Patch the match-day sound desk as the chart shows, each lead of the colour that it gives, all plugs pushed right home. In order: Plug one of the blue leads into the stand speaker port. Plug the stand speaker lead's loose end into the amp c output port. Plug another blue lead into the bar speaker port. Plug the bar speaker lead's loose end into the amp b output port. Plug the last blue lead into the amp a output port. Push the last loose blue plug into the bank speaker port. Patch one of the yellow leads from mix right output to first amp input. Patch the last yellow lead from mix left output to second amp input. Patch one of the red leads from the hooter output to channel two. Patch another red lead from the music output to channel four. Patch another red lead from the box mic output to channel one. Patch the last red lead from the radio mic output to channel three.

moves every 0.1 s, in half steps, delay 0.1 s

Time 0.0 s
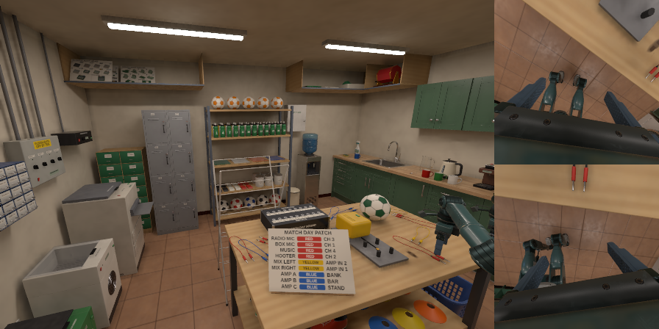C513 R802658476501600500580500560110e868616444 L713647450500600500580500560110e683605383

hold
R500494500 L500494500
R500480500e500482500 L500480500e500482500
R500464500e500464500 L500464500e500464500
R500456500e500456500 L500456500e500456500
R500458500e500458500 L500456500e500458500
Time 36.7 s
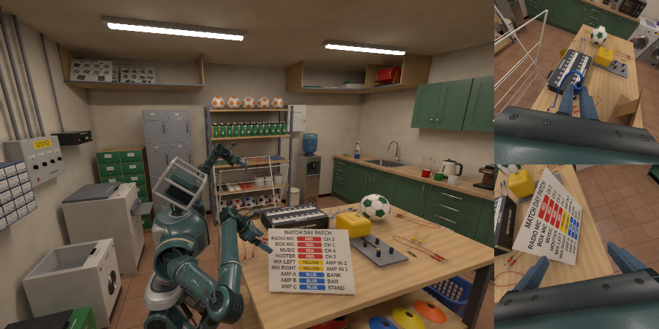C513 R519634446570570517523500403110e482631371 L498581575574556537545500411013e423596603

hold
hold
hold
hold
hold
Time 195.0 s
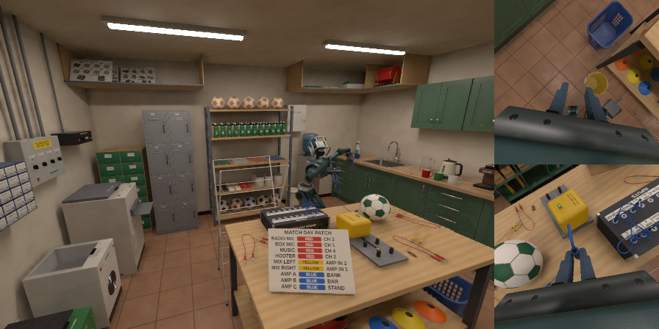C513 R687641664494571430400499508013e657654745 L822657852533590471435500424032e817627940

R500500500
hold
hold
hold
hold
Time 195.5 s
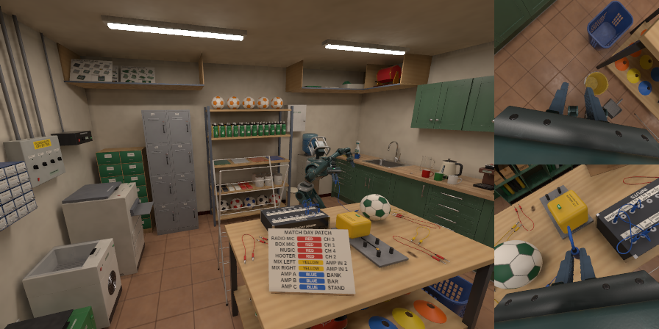C513 R687641664494571430400499508013e657654745 L822657852533590471435500424032e817627940

hold
hold
hold
hold
hold
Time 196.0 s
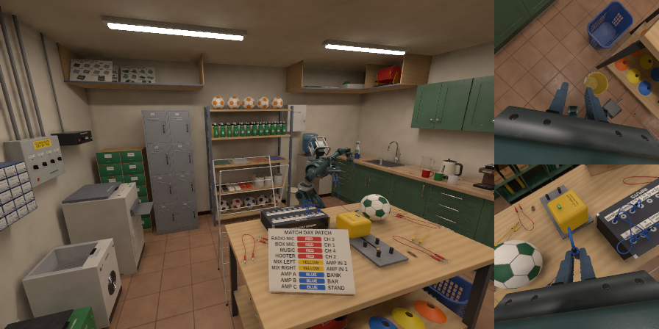C513 R687641664494571430400500508013e657654745 L822657852533590471435500424032e817627940

B498498497
B489493484
B477487466
B468482453
B465480448
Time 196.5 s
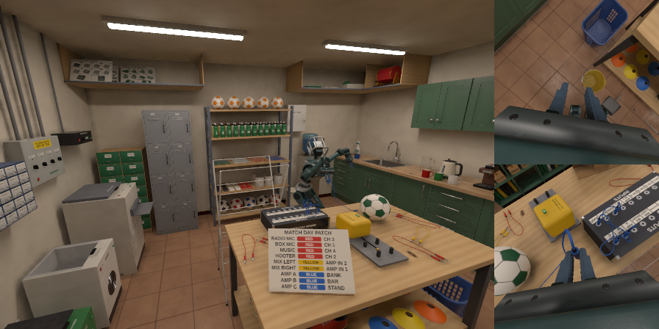C513 R659641668488571431401499517013e636654751 L810657843530590469428500431032e813627931

B468482454
B479487469
B492495487
hold
hold
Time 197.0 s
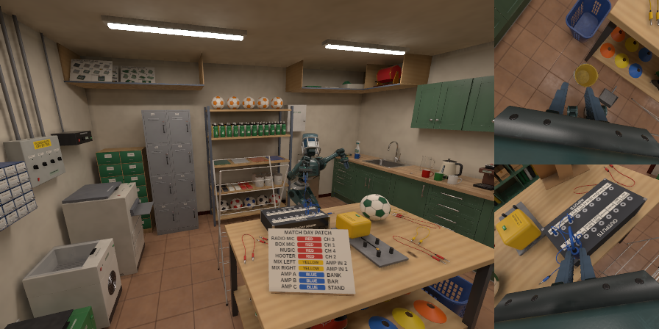C513 R628641675481571432404500526013e613654761 L796657835527590466421500438032e807626922

hold
hold
hold
hold
R496504496
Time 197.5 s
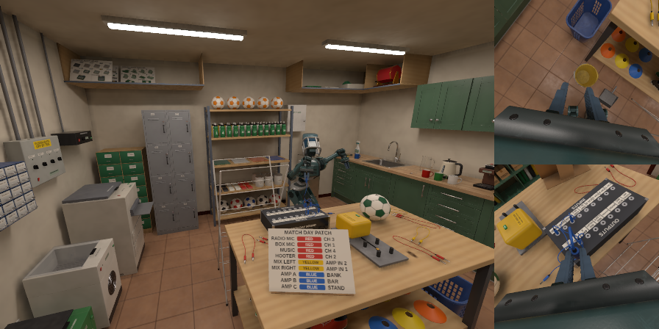C513 R628641675481571432404500526013e614654760 L796657835527590466422500438032e808627922

R487512489500502500500
R476522478
R467532467498504500500
R459540461
R454544458498504500500
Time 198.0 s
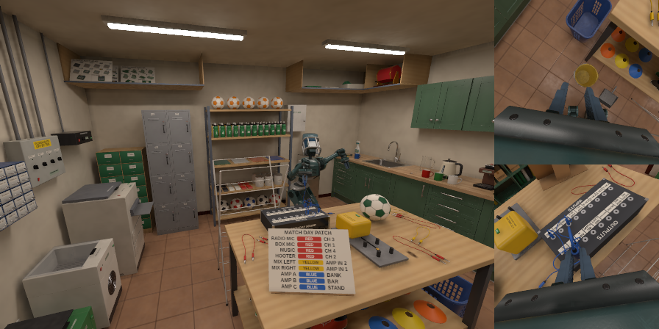C513 R621648668479571432404499529013e612655761 L796657835527590466421500438032e808627922

R456542458498506500500
R458542457
R458542457498502502500
R458542457498504502500
R470540456
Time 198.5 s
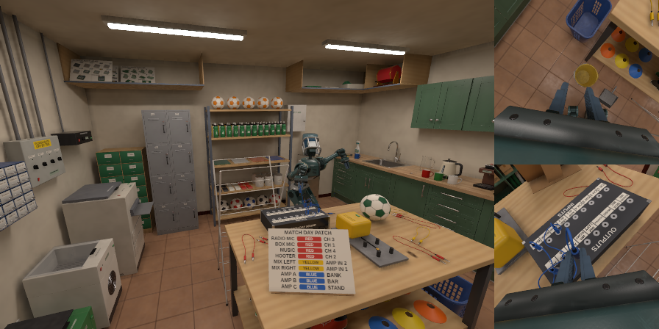C513 R609660656476570433405499532013e615656760 L796657835527590466421500438032e808627922

R488536459
R503534464
R511532467
R514532475
R515530483
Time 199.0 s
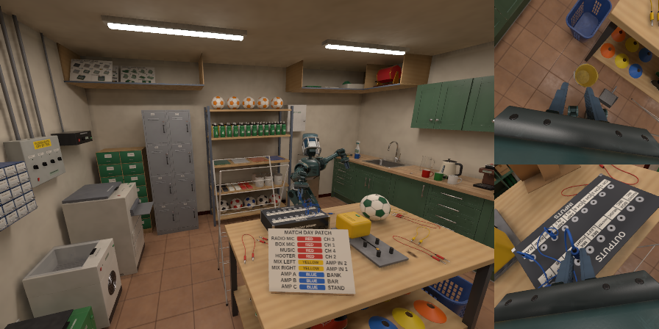C513 R609670647476570432405499533013e623657755 L796657835527590466422500438032e808627922

R509522491
R504514496
R502506500500500498500
hold
hold
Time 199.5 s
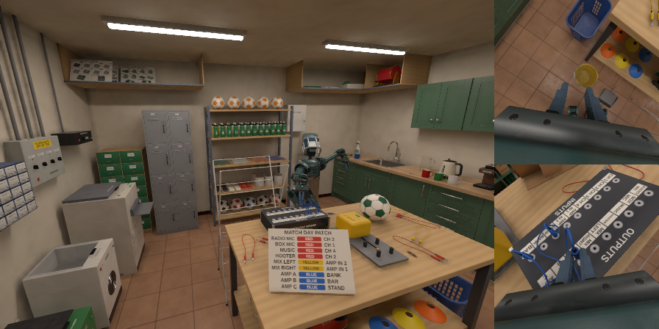C513 R610673646476570432405499533013e624658755 L796657835527590466422500438032e808627922

hold
R498508500500502502500
R498516502
R498518502500502502500
R498518502
R500516502
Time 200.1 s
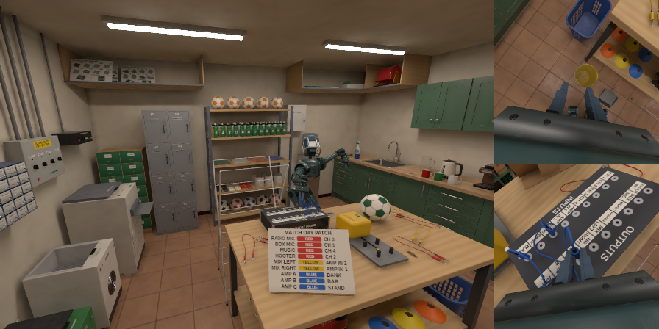C513 R610677646474569433406498534013e622660756 L796657835527590466421500438032e808627922

R500514502
R500514500
R500514498
hold
R500504500
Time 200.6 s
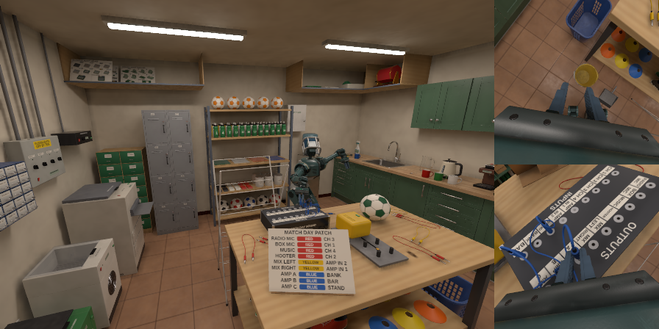C513 R610680646474569433406498534013e621661756 L796657835527590466421500438032e808627922

hold
hold
hold
R498510500
R498518500
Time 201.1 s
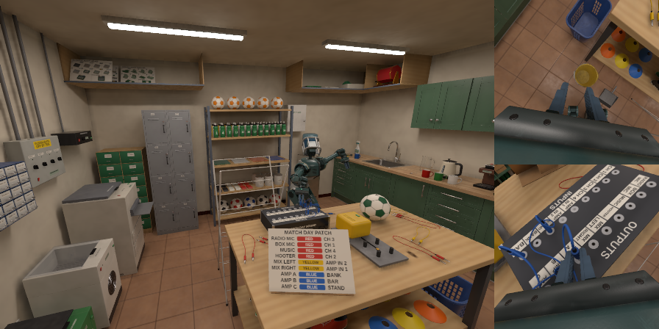C513 R610681646475569433406498534013e621661756 L796657835527590466422500438032e808627922

R496520498
R496524498502502502500
R496530496
R496528494
R494532495
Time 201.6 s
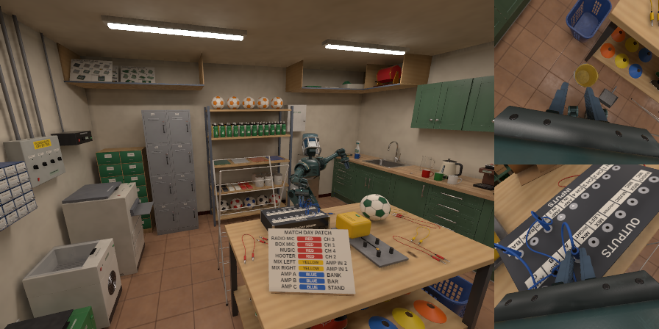C513 R610684646474569432406499534013e620662757 L796657835527590466422500438032e808627922

R494538495
R494540495
R494534495
R494530495
hold
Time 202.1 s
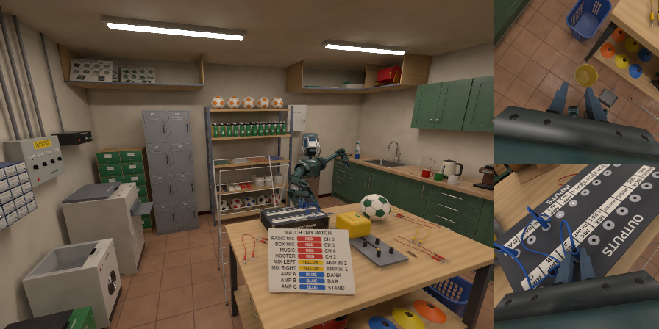C513 R610687646475568432406499534013e620663757 L797658835527590465422500438032e808627922

hold
hold
hold
R496514498
R496504502504500502513
R498502502
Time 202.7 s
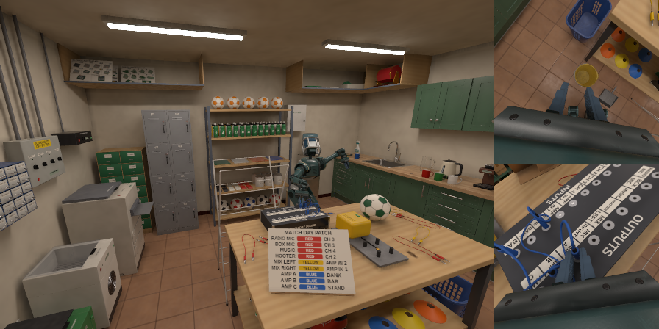C513 R610687646474569432406499534013e619663757 L796658835527590466422500438032e808627922

hold
R502500500502500500500
R502500500
R504494504
R505484510
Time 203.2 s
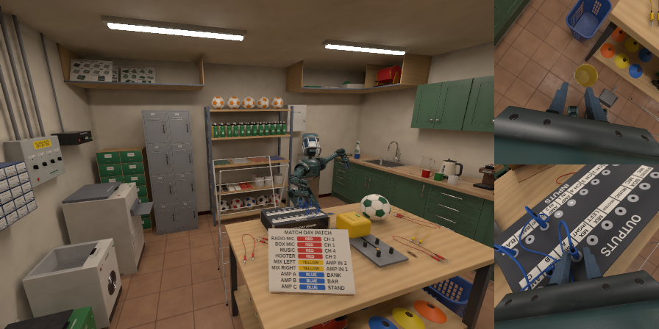C513 R609686647474570433406498534025e619663758 L796657835527590466421500438032e808627922

R508468517
R512452523
R514434527
R516424529500500500505
R525428530500500498500
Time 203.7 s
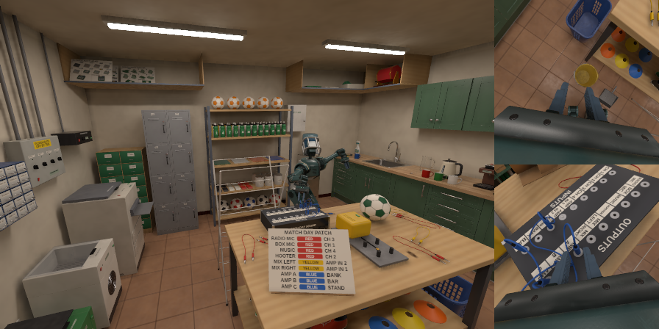C513 R612673652474569433406498534026e615659760 L796657835527590466422500438032e808627922

R533438531501504494500
R539448531502510480500
R543460528501516466500
R540476525504526451500
R538488521507532443500
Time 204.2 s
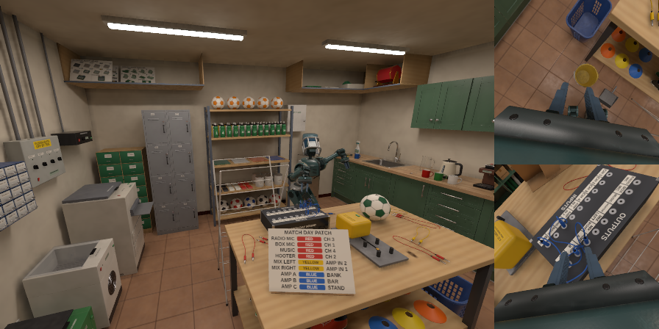C513 R622658661481574436411515543031e618657758 L796657835527590466422500438032e808627922

R540500517509532441500
R542508517511532445500
R542512519515536444500
R546512520517538444500
R546512520521540444500
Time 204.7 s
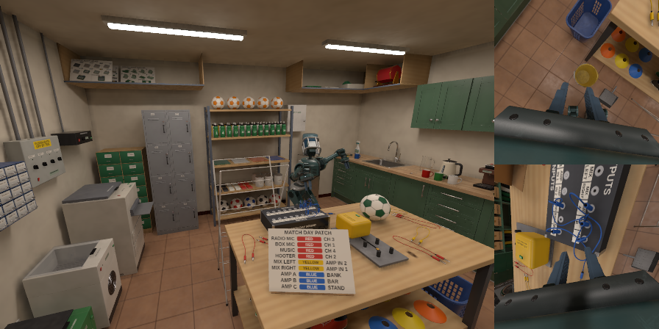C513 R634659666506584446450549571031e621657756 L796657835527590466421500438032e808627922

R546510520525540446500
R544508520528538449500
R542508521530538453500
R544510520532538455500
R544510518536538457500
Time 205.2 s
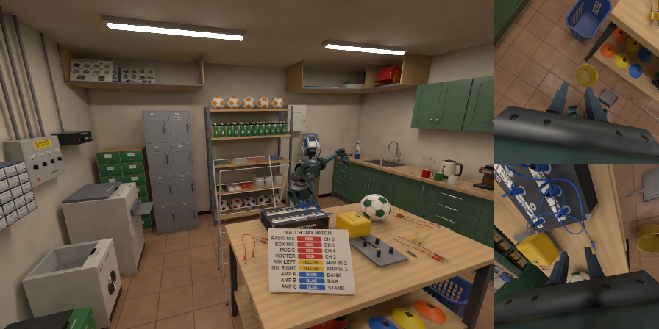C513 R646662672530587462505539592031e626657754 L796657835527590466422500438032e808627922

R542508519537538461500
R538506517533534465500e519508492 Le500500498
R527504514528526474500
R519504510521516482500
R508500505509508491500
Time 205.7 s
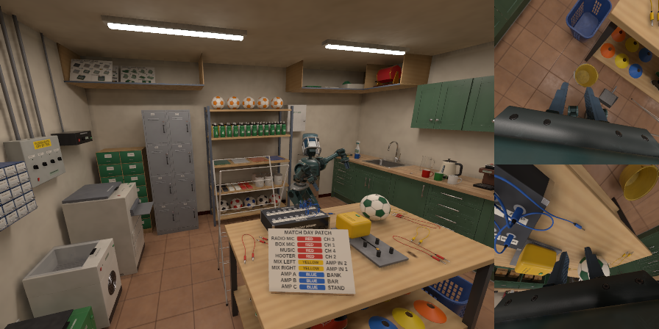C513 R656664676548584476541503591031e630659752 L796657835527590466422500438032e808627922

hold
R500500500
hold
B500500501
B496497507
B490490517
